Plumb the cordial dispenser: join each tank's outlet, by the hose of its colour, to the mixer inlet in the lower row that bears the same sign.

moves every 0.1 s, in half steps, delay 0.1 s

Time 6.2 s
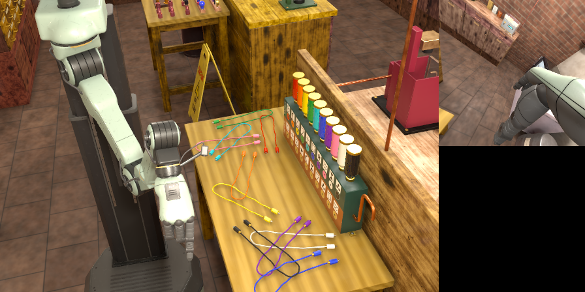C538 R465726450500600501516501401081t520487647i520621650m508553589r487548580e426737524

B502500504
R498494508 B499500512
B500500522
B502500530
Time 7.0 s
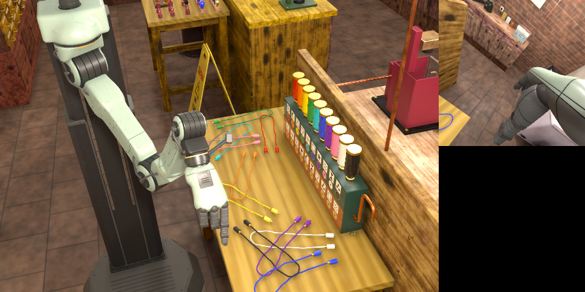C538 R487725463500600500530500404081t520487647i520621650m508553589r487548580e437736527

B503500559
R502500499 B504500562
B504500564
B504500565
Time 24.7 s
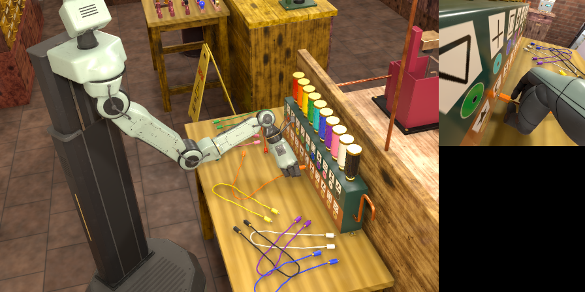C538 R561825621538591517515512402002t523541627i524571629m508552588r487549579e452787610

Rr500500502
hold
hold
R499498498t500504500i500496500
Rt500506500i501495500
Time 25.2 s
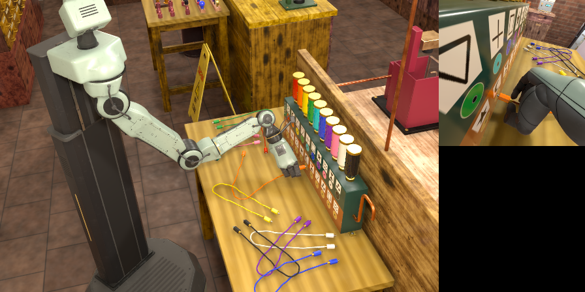C538 R561825621537591517516512402004t522540629i524573631m508553589r487549580e452787610

R499498498i501495500
Rt500504500i501495500
Rt500499500i500495500
Rt501506496i501493496m500500499r500500499
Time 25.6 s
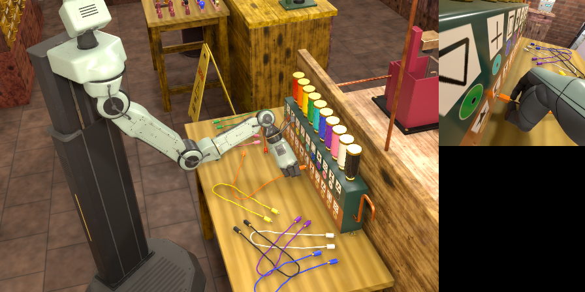C538 R561824621537591517515512402000t522545629i525568631m508553589r487549580e452787610

Rt502515491i503485490m500500496r500500496
Rt503522487i504480486
Ri504481488m500500496r500500496
Rm500500496r500500497
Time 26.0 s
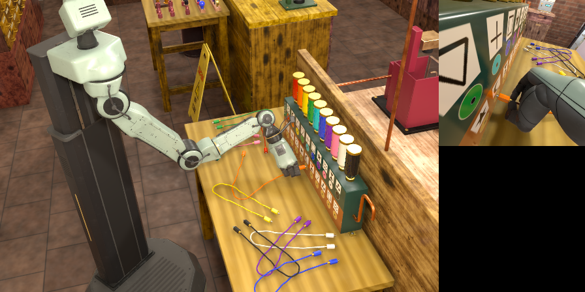C538 R561824621537591517515512402000t522547628i525565630m508553586r487549576e452787610

R503496498m500500496r500500497
R505492497t503516491i503485491m500500496r500500497
R506492499m500500496r500501497
R508494502t503518490i503483489r500501497
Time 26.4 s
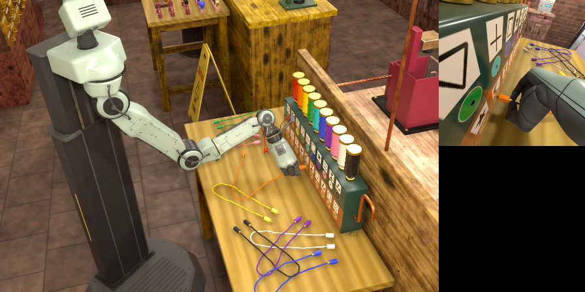C538 R561824620537591517515512402000t522547628i525565630m508553581r487549572e452787610

R511496503t504520488i504481487m500500497r500501497
R515496503m500501497
R518496504r499501498
R518496508
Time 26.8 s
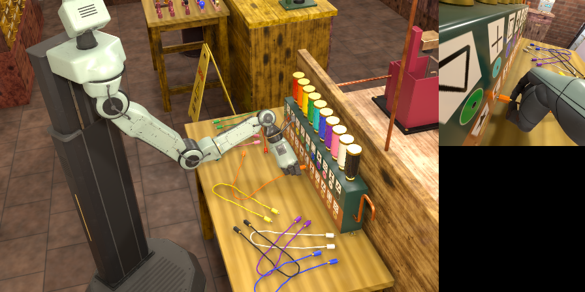C538 R561824620537591517515512402000t521547628i525565630m508554577r487550569e453786610

R521494509
R524494510
hold
hold
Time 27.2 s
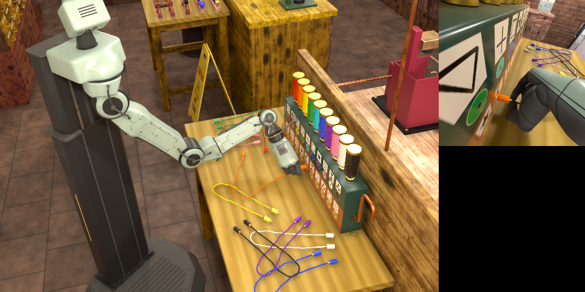C538 R562824620537591517515512402000t521547628i525565630m508554576r486551568e454785610

hold
R512496505
R506498503
R501500502
R497500499
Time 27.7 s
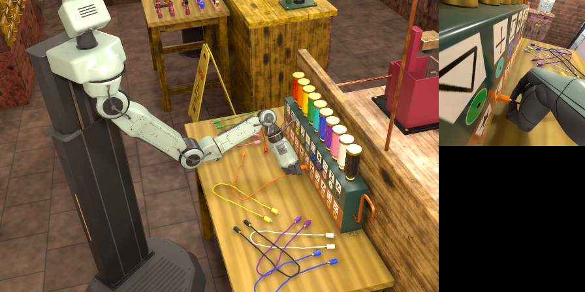C538 R562824621538591517515512402000t521547628i525565630m508554576r486551568e453786610

R497500499
Rt504518489i504483489m500500499r500501499
R497500499t503514492i503486492m500501498
Rt502510495i502490495m500501498r500501498
Ri502491495r500501499
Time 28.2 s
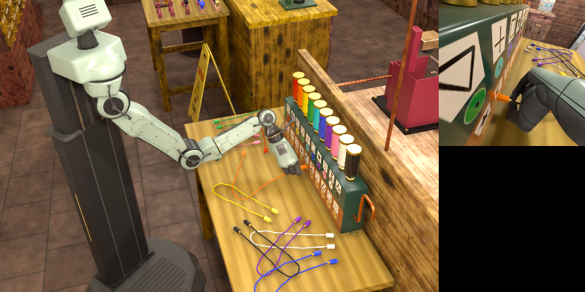C538 R562824620538591517516512402000t521547628i525565630m508554575r486552567e453786610

Rt502505497i501496497m500499503r500499502
Rt501496500i499505499m500499507r501497509
Rt501489502i498511500m500499509r501498508
Rt500489502i498511500m500497510r501497509
Rt500492501m500500505r500499506
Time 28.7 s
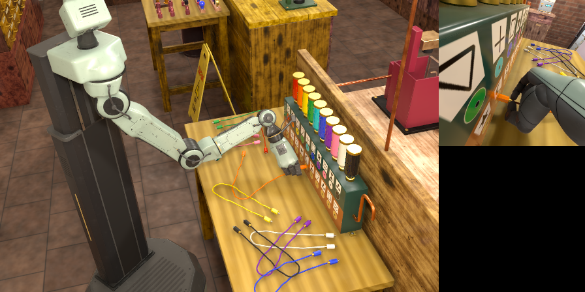C538 R562824620537591517515512402000t522543628i524570630m508553581r487549573e453786610

Rt500497499i500502500m500500506
Rt500500499
Rr500500501
hold
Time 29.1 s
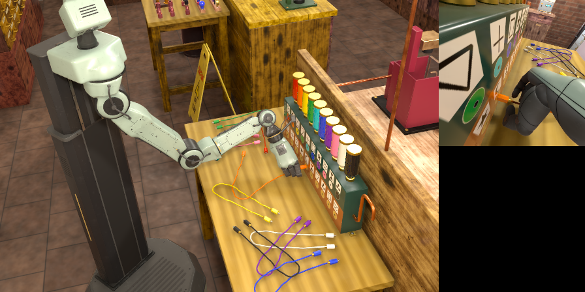C538 R562824620537591517515512402011t522535629i524577630m508552589r487548579e453786610

hold
R495494498
R488488500t500498500i499502500
R482482501498494505500
R478480506495486512500
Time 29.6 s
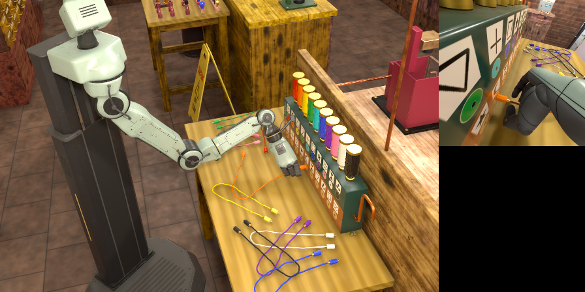C538 R561822620537591517515512402011t522535629i523577630m508553590r487548580e452787610

R476478511495478519500
R475480516492474523500
R477482520490472524500
R477484524490472524500
